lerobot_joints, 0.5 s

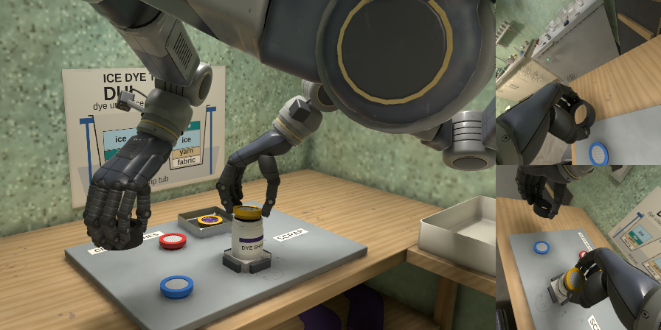R joints 30 57 -75 98 51 -69 24, 486 7 121, -8 11 -99, 79 61 0, 44, tips 16 17 124, 21 77 125, 4 76 125, -12 70 121, -28 72 109. L joints 20 106 -123 79 98 -96 155, 494 233 132, 0 0 -100, 24 -97 0, 52, tips 15 -14 124, 21 -81 126, 4 -80 125, -12 -74 122, -28 -76 109. Torso joints 616. Base. Camera -96 501 398, 74 -62 -26, -64 -77 2
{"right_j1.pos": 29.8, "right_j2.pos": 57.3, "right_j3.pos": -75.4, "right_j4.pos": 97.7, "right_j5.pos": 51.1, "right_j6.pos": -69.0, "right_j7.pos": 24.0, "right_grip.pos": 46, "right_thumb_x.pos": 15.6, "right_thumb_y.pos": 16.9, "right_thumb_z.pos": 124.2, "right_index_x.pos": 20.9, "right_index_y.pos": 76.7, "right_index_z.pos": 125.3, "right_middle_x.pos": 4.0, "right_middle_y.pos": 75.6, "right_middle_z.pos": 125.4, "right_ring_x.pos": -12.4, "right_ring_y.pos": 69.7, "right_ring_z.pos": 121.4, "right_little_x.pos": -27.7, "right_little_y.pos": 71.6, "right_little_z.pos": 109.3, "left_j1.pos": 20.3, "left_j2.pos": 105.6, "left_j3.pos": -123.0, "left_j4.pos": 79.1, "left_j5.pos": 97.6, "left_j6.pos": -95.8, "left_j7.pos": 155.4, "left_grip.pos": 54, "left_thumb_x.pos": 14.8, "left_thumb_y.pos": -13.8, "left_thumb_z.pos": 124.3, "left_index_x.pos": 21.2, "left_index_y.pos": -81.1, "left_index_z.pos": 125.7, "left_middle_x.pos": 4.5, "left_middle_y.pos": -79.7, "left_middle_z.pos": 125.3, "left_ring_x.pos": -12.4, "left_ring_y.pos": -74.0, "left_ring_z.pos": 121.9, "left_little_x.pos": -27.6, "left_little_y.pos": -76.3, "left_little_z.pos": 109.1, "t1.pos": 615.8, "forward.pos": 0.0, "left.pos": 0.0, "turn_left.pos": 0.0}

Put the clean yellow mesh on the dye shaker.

{"right_j1.pos": 27.5, "right_j2.pos": 59.0, "right_j3.pos": -79.0, "right_j4.pos": 99.5, "right_j5.pos": 43.5, "right_j6.pos": -70.9, "right_j7.pos": 28.1, "right_grip.pos": 31, "right_thumb_x.pos": 16.2, "right_thumb_y.pos": 30.1, "right_thumb_z.pos": 122.2, "right_index_x.pos": 20.8, "right_index_y.pos": 69.3, "right_index_z.pos": 124.3, "right_middle_x.pos": 4.5, "right_middle_y.pos": 70.2, "right_middle_z.pos": 124.2, "right_ring_x.pos": -12.4, "right_ring_y.pos": 69.8, "right_ring_z.pos": 121.4, "right_little_x.pos": -27.7, "right_little_y.pos": 71.4, "right_little_z.pos": 109.3, "left_j1.pos": 20.3, "left_j2.pos": 105.5, "left_j3.pos": -123.1, "left_j4.pos": 79.1, "left_j5.pos": 97.5, "left_j6.pos": -95.8, "left_j7.pos": 155.5, "left_grip.pos": 38, "left_thumb_x.pos": 16.8, "left_thumb_y.pos": -33.8, "left_thumb_z.pos": 121.3, "left_index_x.pos": 20.5, "left_index_y.pos": -69.7, "left_index_z.pos": 124.5, "left_middle_x.pos": 4.8, "left_middle_y.pos": -72.2, "left_middle_z.pos": 123.6, "left_ring_x.pos": -12.4, "left_ring_y.pos": -74.4, "left_ring_z.pos": 121.8, "left_little_x.pos": -27.5, "left_little_y.pos": -76.1, "left_little_z.pos": 109.1, "t1.pos": 616.8, "forward.pos": 0.0, "left.pos": 0.0, "turn_left.pos": 0.0}
